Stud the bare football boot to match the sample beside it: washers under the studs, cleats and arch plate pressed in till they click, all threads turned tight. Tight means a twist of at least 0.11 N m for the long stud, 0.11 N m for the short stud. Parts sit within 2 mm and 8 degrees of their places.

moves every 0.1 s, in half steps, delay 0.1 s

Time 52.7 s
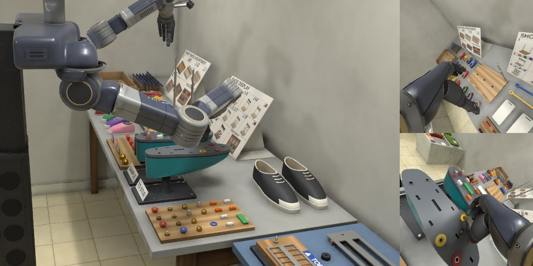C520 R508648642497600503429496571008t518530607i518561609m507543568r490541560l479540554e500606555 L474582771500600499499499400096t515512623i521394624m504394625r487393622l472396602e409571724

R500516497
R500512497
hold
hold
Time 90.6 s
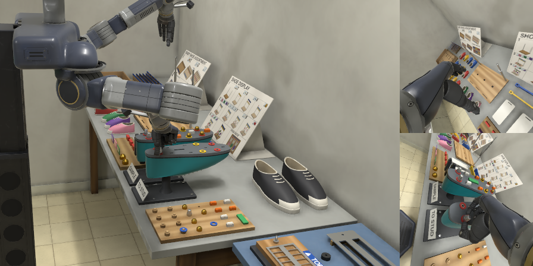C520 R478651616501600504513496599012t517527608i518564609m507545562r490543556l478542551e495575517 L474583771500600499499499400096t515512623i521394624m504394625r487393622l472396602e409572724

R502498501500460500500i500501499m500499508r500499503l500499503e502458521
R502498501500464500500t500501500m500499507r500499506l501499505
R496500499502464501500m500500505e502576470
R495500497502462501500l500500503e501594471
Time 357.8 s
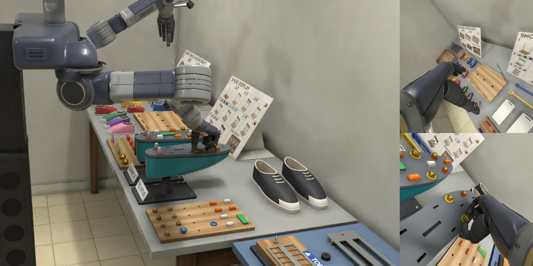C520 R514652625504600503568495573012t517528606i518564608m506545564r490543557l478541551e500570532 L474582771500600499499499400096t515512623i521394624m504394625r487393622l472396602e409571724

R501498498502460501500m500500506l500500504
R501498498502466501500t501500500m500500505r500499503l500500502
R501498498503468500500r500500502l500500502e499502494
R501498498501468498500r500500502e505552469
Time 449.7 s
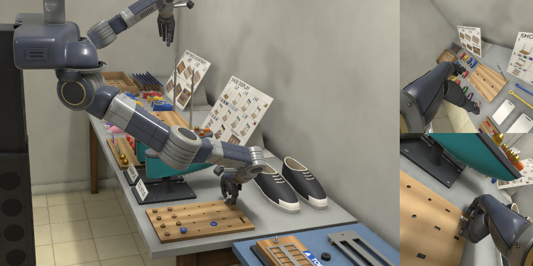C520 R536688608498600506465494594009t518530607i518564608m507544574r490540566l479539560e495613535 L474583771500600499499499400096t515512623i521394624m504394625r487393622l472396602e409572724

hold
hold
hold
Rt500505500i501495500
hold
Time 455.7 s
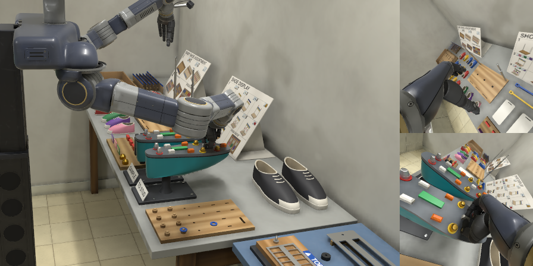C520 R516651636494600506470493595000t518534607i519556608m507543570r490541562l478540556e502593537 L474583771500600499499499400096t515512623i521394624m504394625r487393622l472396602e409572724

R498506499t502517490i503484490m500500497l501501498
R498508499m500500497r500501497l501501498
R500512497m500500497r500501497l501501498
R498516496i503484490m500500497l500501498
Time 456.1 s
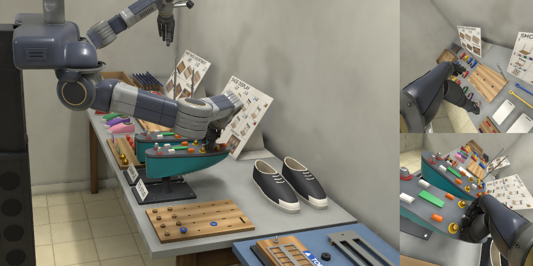C520 R516652636494600506470492595000t518535606i519556608m507544567r490542560l479541554e502594537 L474582771500600499499499400096t515512623i521394624m504394625r487393622l472396602e409572724

R498518496r500501497l500500498
Rm500501498l500500498
hold
R500512497
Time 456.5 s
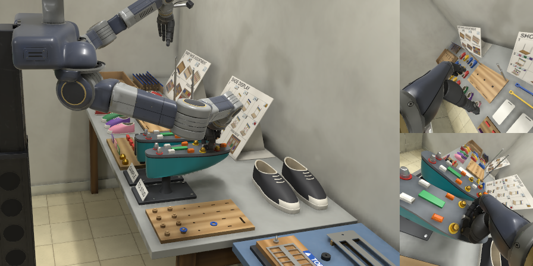C520 R516652636494600507470492595000t517535606i519556607m507544564r490543556l478541552e502595538 L473582771500600499499499400096t515512623i521394624m504394625r487393622l472396602e409572724

R500506497
R500500497e502492504
R500496497
R500494497
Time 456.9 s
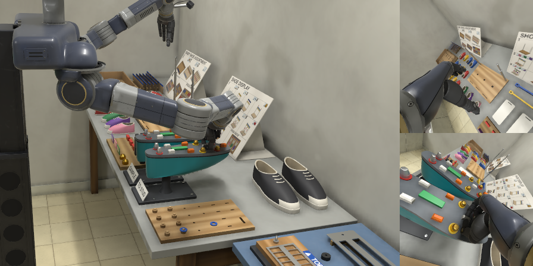C520 R516652636494600506470492595001t517535606i519555608m507545563r490543556l478542551e502594538 L474583771500600499498499400096t515512623i521394624m504394625r487393622l472396602e409572724

R500492497
hold
hold
Rt502514492i502488492
Rt501505498i501496498
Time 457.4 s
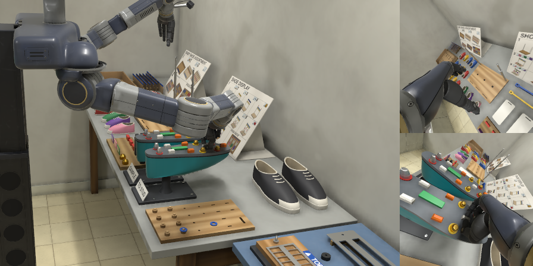C520 R516652636494600506469493595000t517535607i519555608m507545563r490543556l478542551e502593537 L474583771500600499499499400096t515512623i521394624m504394625r487393622l472396602e409572724

Rt500499500i500501500
Rt499497500i498502500
R498496496t500496501i499504500
Rt500495501i499504500
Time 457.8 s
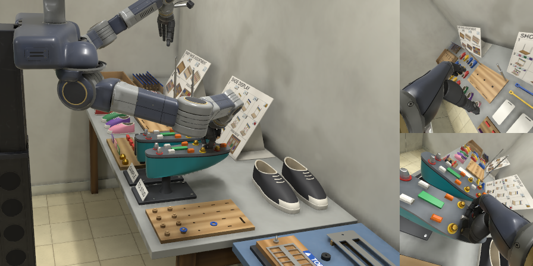C520 R516651636494600506470492595004t517532607i519557609m507545563r490543556l478542551e502593537 L474582771500600499499499400096t515512623i521394624m504394625r487393622l472396602e409572724

Rt499490500i498513499m500499505r500500503l500500503
Rt499493499i498511499m500498507r500499504l500499503
Ri499508499m500498508r500498507l501498506
Rt500500499m499500506l500499503
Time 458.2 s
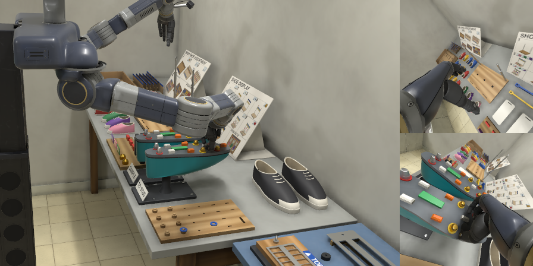C520 R516651636494600506470492595017t517524607i517569608m507543569r490542559l478541554e502593537 L474583771500600499499499400096t515512623i521394624m504394625r487393622l472396602e409572724

Rr499500503l500500503
Rm500501502r500500502l500500502
R498494499r500500502
R500480497m500500501
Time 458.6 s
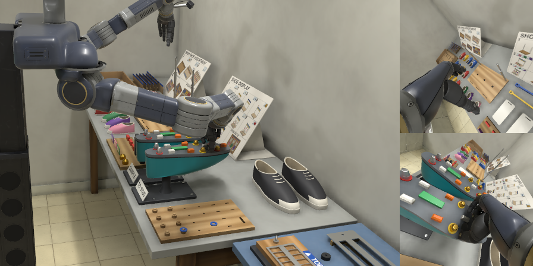C520 R516651636494600506470493595018t517524606i517570608m506544573r490541564l478540558e502593537 L474583771500600499499499400096t515512623i521394624m504394625r487393622l472396602e409572724

R498466496r500499501l500500501
R501452491r500499501
R506446485e502472494
R519446467498500499500l501499501e501468488
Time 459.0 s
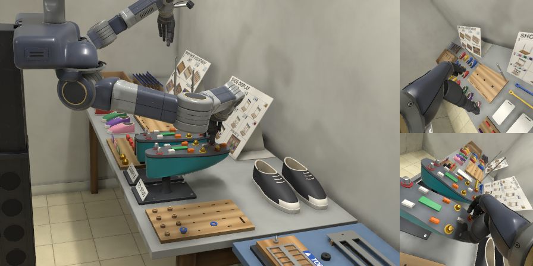C520 R517643635494600506470493595017t517524606i517570608m506543574r490540566l478540559e502590536 L474583771500600499499499400096t515512623i521394624m504394625r487393622l472396602e409572724

R532450449497498498500e496470475
R540452437497498498500e494476474
R543454433498498496500e494478471
R544454431496498495500e493478475
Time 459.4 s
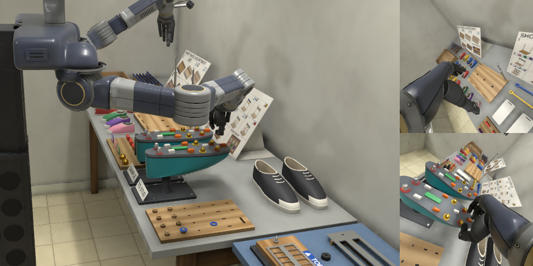C520 R524632624496600504468495595017t517524606i517570608m506543574r490540566l479539560e501583531 L474582771500600499498499400096t515512623i521394624m504394625r487393622l472396602e409572724

R543456430495498497500e492478480
R542458431495498497500e493476483
R538460436497498498500e495478489
R529468452497498498500
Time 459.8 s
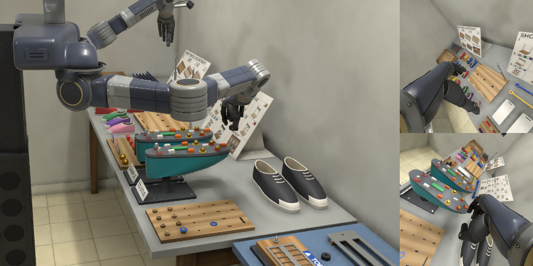C520 R534623609499600501467498594017t517524606i517570608m506543574r490540566l479539560e499578525 L474582771500600499499499400096t515512623i521394624m504394625r487393622l472396602e409572724

R519480467
R510488483
hold
hold
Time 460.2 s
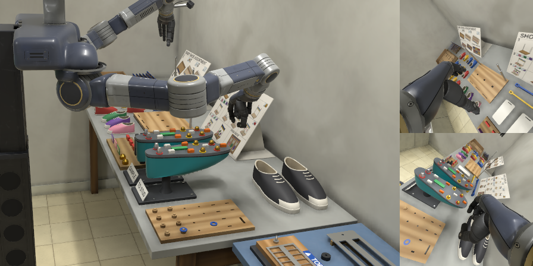C520 R538619603500600500466500594017t517524606i517570608m506543574r490540566l479539560e498576524 L474582771500600499499499400096t515512623i521394624m504394625r487393622l472396602e409572724

hold
hold
hold
hold
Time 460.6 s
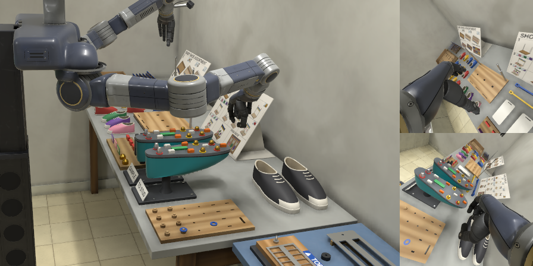C520 R538619603500600500466500594017t517524606i517570608m506543574r490540566l479539560e498576524 L474582771500600499499499400096t515512623i521394624m504394625r487393622l472396602e409572724

hold
hold
hold
hold
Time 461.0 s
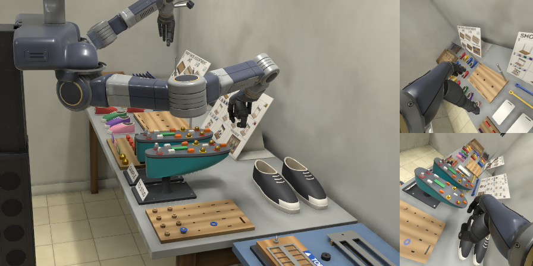C520 R538619603500600500466500594017t517524606i517570608m506543574r490540566l479539560e498576524 L474582771500600499499499400096t515512623i521394624m504394625r487393622l472396602e409572724

done
